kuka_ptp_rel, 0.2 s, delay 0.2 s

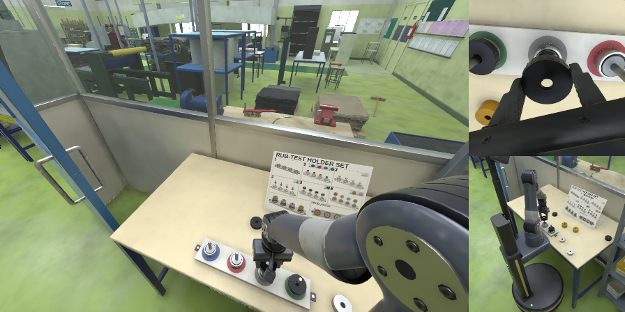R joints -37 20 121 0 40 -165, 287 171 119, -1 0 -100, -36 93 0, 57. Torso joints 534. Base. Camera 21 186 753, 74 29 -61, 37 -93 0

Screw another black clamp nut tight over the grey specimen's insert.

PTP_REL {A1 0.04, A2 1.15, A3 -0.07, A4 0.01, A5 -1.08, A6 -0.05}
GRIP(46.8)
